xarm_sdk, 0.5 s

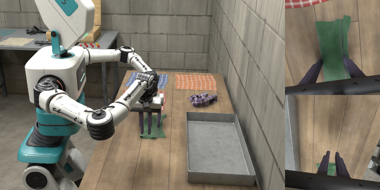R 436 -143 122, 2 17 -98, -100 10 0, 20. L 460 109 17, 0 0 -100, 99 -10 0, 74. Base. Camera 432 -1441 876, -1 91 -41, 100 1 0
right.set_servo_cartesian([435.9, -142.6, 121.9, -180.0, 10.0, -95.6])
right.set_gripper_position(133)
left.set_servo_cartesian([460.4, 109.0, 17.4, 180.0, -0.1, 84.2])
left.set_gripper_position(494)
base.move(0.0, 0.0, 0.0)

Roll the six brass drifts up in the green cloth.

right.set_servo_cartesian([436.4, -142.7, 121.6, -180.0, 10.0, -95.6])
left.set_servo_cartesian([459.2, 109.0, 23.0, 179.8, -0.1, 84.7])
left.set_gripper_position(414)
base.move(-0.1, 0.0, 0.0)
